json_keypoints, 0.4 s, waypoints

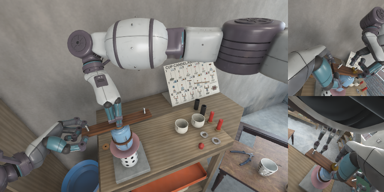R 717 62 328, -1 2 -100, -98 20 1, 24, tips 22 27 153, 22 89 155, 9 54 93. L 749 165 291, -25 -89 -37, -96 27 0, 20, tips 25 -30 133, 26 -85 135, 9 -56 79. Camera 374 142 652, 69 -41 -59, -57 -82 -10
{"right": {"points": [718.4, 60.3, 448.1, 738.9, 58.0, 327.8, 695.8, 66.7, 328.3], "thumb": [21.7, 27.1, 153.3], "index": [22.4, 88.9, 154.9], "middle": [8.6, 54.0, 92.6]}, "left": {"points": [778.9, 272.2, 335.3, 729.7, 170.5, 290.4, 767.7, 159.7, 290.6], "thumb": [24.8, -30.3, 133.1], "index": [25.9, -84.8, 135.2], "middle": [8.5, -55.7, 79.2]}}

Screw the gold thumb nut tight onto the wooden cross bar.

{"right": {"points": [719.0, 57.6, 446.1, 733.5, 56.1, 325.9, 701.9, 62.7, 326.3], "thumb": [21.8, 34.9, 153.2], "index": [23.6, 79.0, 155.0], "middle": [8.6, 53.9, 92.1]}, "left": {"points": [780.1, 271.4, 336.1, 737.2, 168.2, 290.8, 760.3, 161.3, 290.9], "thumb": [25.4, -39.2, 130.0], "index": [27.6, -73.5, 130.9], "middle": [8.5, -55.8, 79.2]}}
